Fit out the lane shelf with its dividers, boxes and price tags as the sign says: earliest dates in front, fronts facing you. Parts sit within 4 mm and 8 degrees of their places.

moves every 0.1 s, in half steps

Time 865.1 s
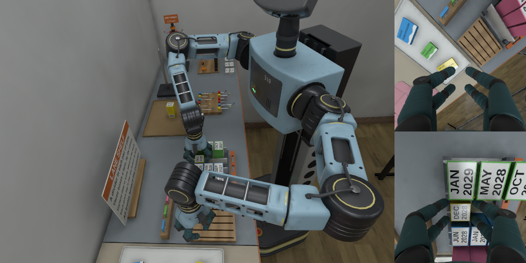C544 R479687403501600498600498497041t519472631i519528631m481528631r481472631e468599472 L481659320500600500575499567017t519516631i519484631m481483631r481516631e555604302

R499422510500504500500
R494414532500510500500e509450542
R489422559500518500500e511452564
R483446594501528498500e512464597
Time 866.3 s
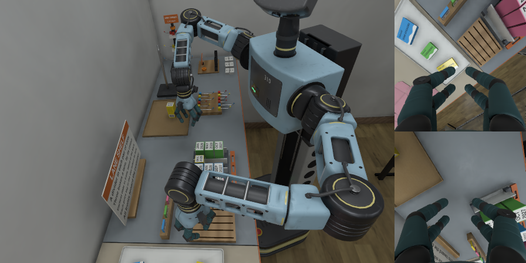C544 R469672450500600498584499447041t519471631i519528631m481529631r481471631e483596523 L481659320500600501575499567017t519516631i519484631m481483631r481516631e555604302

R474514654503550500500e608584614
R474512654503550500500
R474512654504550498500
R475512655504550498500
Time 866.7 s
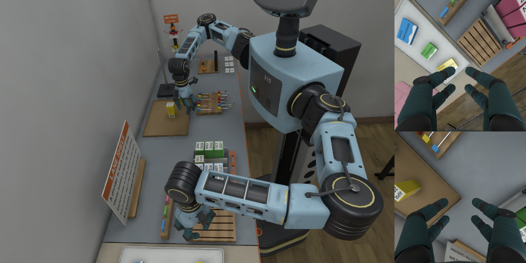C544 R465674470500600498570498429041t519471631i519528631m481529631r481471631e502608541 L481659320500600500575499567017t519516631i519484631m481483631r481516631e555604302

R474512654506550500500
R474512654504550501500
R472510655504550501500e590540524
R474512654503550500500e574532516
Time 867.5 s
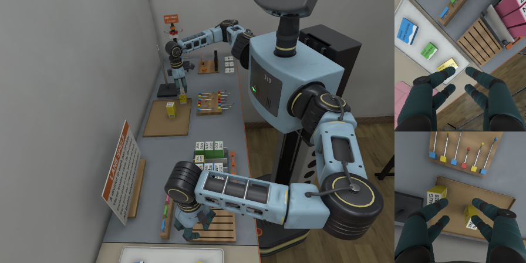C544 R455677521500600498520498402041t519471631i519528631m481529631r481471631e527620548 L481659320500600500575499567017t519516631i519484631m481483631r481516631e555604302

R482534603504532501500
R490538567504522501500
R496534539
R501524517
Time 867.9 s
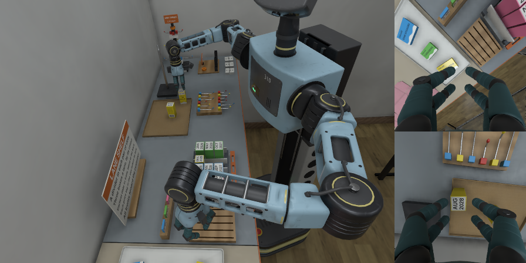C544 R453682533500600499507499400041t519471631i519528631m481529631r481471631e528619549 L481659320500600500575499567017t519516631i519484631m481483631r481516631e555604302

hold
hold
hold
hold
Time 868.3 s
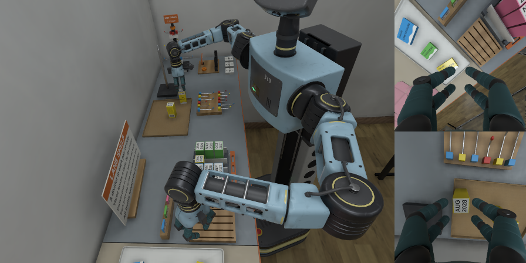C544 R453684535500600500505500400041t519471631i519528631m481529631r481471631e528619549 L481659320500600500575500567017t519516631i519484631m481483631r481516631e555604302

R501508498
R501516498
R501528498
R503532497500502500500t500505500i500496501m500495500r500505500
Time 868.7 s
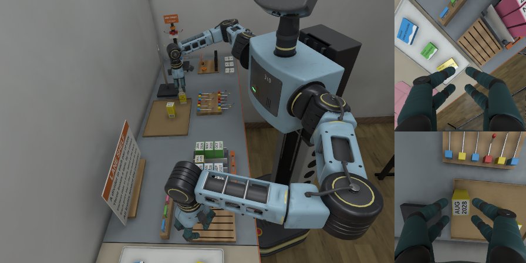C544 R453687534500600500505500400041t519471631i519528631m481529631r481471631e527619549 L481659320500600500575500567017t519516631i519484631m481483631r481516631e555604302

R503532497
R501524498t500502500i500498500m500498500r500502500e496506499
Rt500504499i500494499m500493499r500507499e498508499
R503506500t500507498i500489497m500488497r500511497
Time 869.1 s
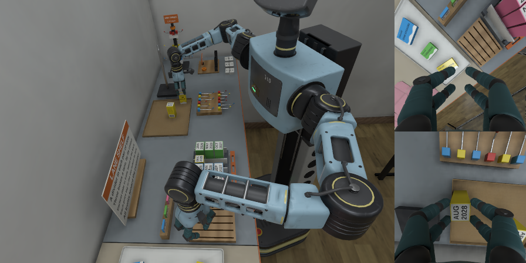C544 R453691534500600500504500400034t519475631i519525631m481525631r481475631e526620548 L481659320500600500575500567017t519516631i519484631m481483631r481516631e555604302

R503502500t500510497i500486496m500485496r500515496
Rt500508498i500488496m500487496r500513496
Rt500506498i500490497m500490497r500511497
Rt500505499i500492498r500509498
Rm500492498
Rm500491498
Rt500506499i500491498m500491497r500510497
hold
R503498500i500492498r500509498
R504490495500498500500
R505478485499494502500
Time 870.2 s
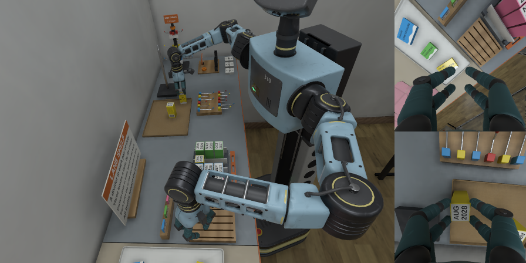C544 R453691534500600500505500400031t519477631i519524631m481524631r481476631e526620548 L481659320500600500575499567017t519516631i519484631m481483631r481516631e555604302

R511462462500488503500t500504499i500493498m500492498r500508498
R519454435500480503500m500493498
R528452403502470504500r500507498
R533458381500462506500
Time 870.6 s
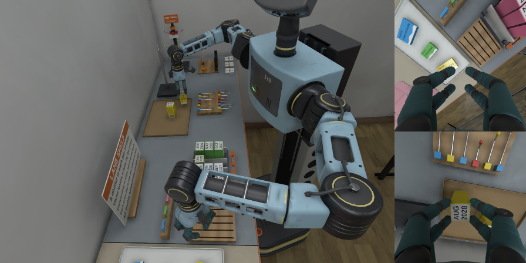C544 R455684523498600501516501401031t519476631i519524631m481524631r481476631e528620549 L481659320500600500575500567017t519516631i519484631m481483631r481516631e555604302

R535460367500456506500t500505499i500492498m500491498r500509498e487496500
R537464361500454506500e471494497
R539464359500454506500i500491498e456486494
R539464359502454504500e441480492
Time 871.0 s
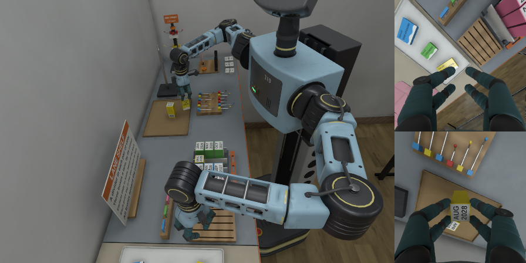C544 R461678502494600501539503408031t519476631i519524631m481524631r481476631e525619548 L481659320500600500575500567017t519516631i519484631m481483631r481516631e555604302

R539464359500456503500i500492498
R539464359502454504500
R540466361502454504500
R542466359502454504500
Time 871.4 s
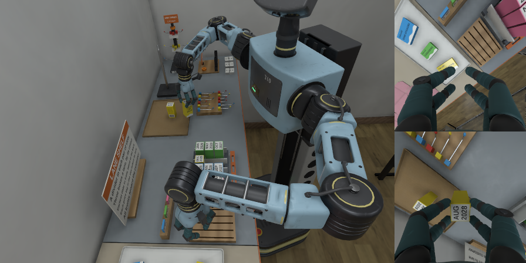C544 R465673483492600502558506419031t519476631i519524631m481524631r481476631e512613545 L481659320500600500575500567017t519516631i519484631m481483631r481516631e555604302

R542466359502454504500i500493499m500492499r500508498
R542464359502456504500e376430420
R546466360502456504500t500504499m500493498e379426399
R549466360502456504500i500494498r500507498e386424381
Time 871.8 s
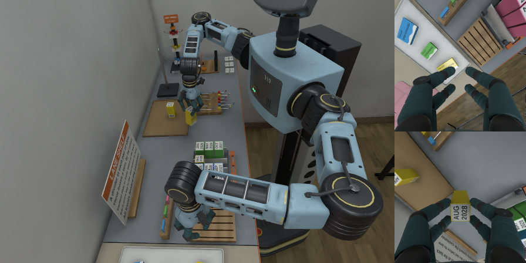C544 R472667458488599501578510438032t519477631i519524631m481524631r481476631e493603534 L481659320500600500575500567017t519516631i519484631m481483631r481516631e555604302

R552466363503456505500t500503499i500495498m500494498r500505498
R555466362505456504500i500496499m500495499r500505499
R556470364505456504500i500494498m500494498r500506498
R557476362505456504500t500506498i500490497m500490497r500510497
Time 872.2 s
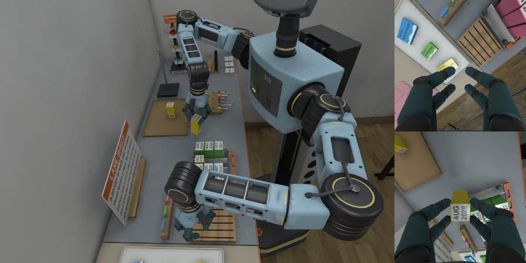C544 R480662436485599502590514458032t519476631i519524631m481524631r481476631e477592512 L481659320500600500575500567017t519516631i519484631m481483631r481516631e555604302

R557482362505456504500t500508498i500488497m500487496r500513496e457462332
R559488361505456504500i500488497e473470332
R556494364505456504500
R553498374505460504500
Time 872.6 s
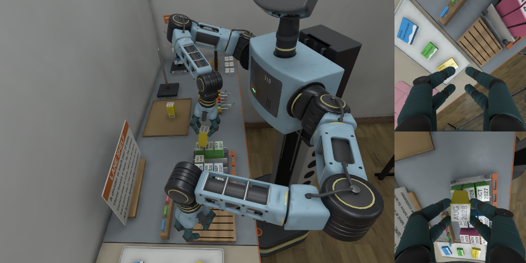C544 R487661417483598502596517478031t519477630i519524631m481524631r481477631e471587486 L481659320500600500575500567017t519516631i519484631m481483631r481516631e555604302

R543500397503466503500
R533502425502476501500
R521502457
R511500481499492502500
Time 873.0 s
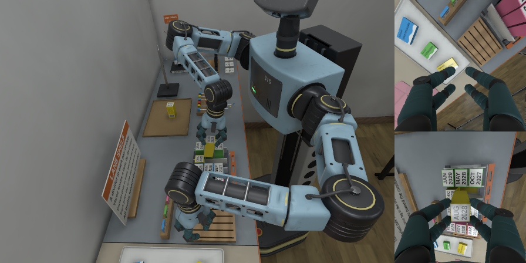C544 R493661403481598502598519494031t519477630i519524631m481524631r481477631e472587469 L481659320500600500575499567017t519516631i519484631m481483631r481516631e555604302

hold
hold
hold
R502502501
R502508501
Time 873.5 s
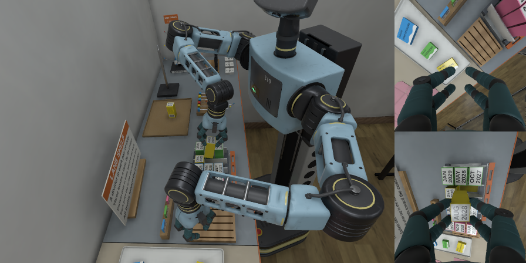C544 R494661402481598501598519495031t519477630i519524631m481524631r481477631e472587468 L481659320500600500575499567017t519516631i519484631m481483631r481516631e555604302

R502524501
R500540503
R500558503
R500570503
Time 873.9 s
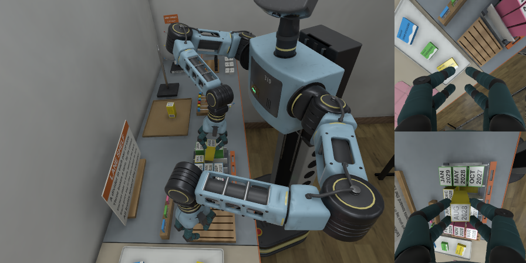C544 R493666402481598501598519495031t519477630i519524631m481524631r481477631e472589467 L481659320500600500575499567017t519516631i519484631m481483631r481516631e555604302

R503580503
R503580503
R503576503
R502568504
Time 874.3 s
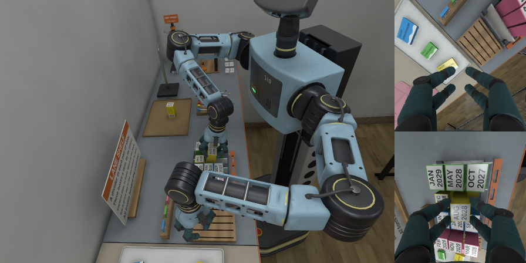C544 R493679402481598501598519495031t519477630i519524631m481524631r481477631e471595464 L481659320500600500575499567017t519516631i519484631m481483631r481516631e555604302

R502554504
R502540504
R503526503
R502518501
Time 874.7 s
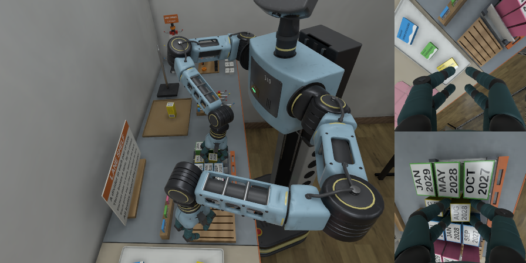C544 R494687402481598501598519495031t519477630i519524631m481524631r481477631e470600462 L481659320500600500575499567017t519516631i519484631m481483631r481516631e555604302

hold
hold
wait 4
R500500506
hold
